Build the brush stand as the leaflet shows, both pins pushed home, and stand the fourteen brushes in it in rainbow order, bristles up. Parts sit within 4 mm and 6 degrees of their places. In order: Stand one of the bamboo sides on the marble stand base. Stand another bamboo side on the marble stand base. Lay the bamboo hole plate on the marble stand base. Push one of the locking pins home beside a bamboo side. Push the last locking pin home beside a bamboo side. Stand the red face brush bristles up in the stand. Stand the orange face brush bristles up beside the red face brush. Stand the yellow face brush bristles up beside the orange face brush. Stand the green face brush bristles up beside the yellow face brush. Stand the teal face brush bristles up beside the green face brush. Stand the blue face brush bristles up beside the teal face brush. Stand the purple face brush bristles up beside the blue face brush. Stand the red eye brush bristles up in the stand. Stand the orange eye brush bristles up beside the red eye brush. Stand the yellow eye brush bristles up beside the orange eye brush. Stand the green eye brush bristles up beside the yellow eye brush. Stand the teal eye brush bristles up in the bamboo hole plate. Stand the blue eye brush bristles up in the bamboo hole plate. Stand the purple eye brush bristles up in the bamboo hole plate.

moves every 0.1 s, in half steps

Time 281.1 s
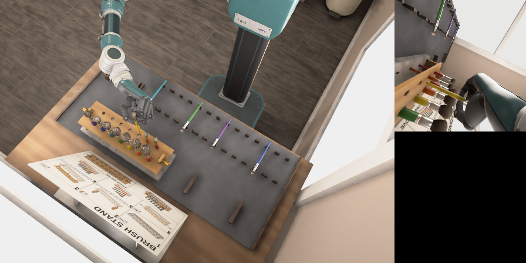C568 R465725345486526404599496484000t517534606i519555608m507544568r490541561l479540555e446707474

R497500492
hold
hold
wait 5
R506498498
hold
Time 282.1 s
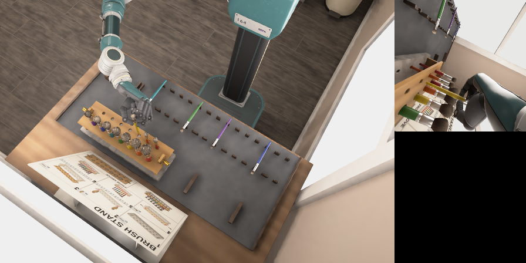C568 R465725344486526404599496484000t517534606i519555608m507544568r490541561l479540555e447709473

hold
hold
R503504501501500504500
R504508499502500506500
R504510499502500506500
R504512501
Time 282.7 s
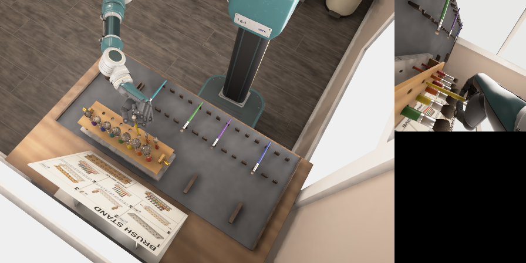C568 R465726343485527405599499484000t517534606i519555608m507544568r490541561l479540555e447708473

R503512501
R503510501
hold
hold
hold
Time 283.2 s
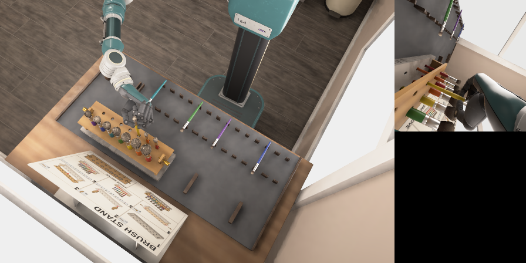C568 R465729344485527405599499484000t517534606i519555608m507544568r490541561l479540555e447710473

R502510499
R502522499
R502534499e513534500
R503540501e519546500
R503540501e519544500
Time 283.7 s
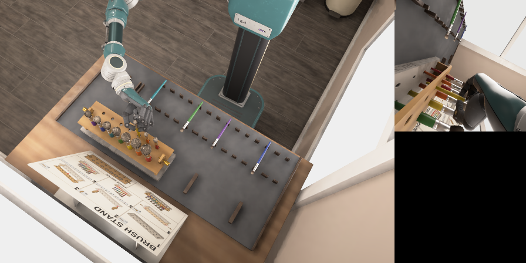C568 R465736343485527405599499485000t517534606i519555608m507544568r490541561l479540555e449716473

R502534499e515532499
R502524499e508518499
R502518499
R503514501
R503512501
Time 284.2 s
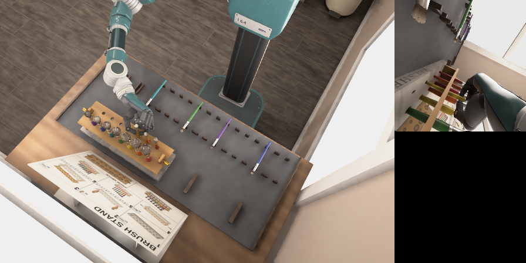C568 R465743343485527405599499484000t517534606i519555608m507544568r490541561l479540555e452721472

hold
R504502501
hold
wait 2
R502504499
R502508499i500499500r500500499
